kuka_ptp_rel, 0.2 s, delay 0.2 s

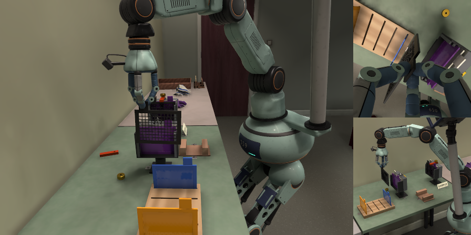R joints -15 27 63 -2 78 132, 556 151 1064, 3 2 -100, -44 -90 -3, 1, tips 0 -11 146, 6 4 145, -6 4 145. Torso joints 217. Base. Camera 693 779 1222, -34 -89 -31, -93 37 -4

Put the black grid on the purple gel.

PTP_REL {A1 3.01, A2 -1.88, A3 2.73, A4 0.29, A5 -0.79, A6 -3.01}
GRIP(0.0)
